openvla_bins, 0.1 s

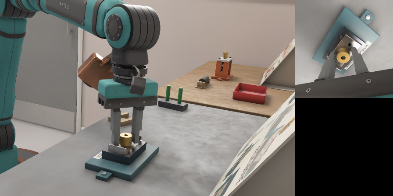R -45 82 656, -8 96 27, -89 6 -45, 33. Camera 307, 8 -96 -26

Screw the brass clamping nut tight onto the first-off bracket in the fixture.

128 128 128 128 127 129 0
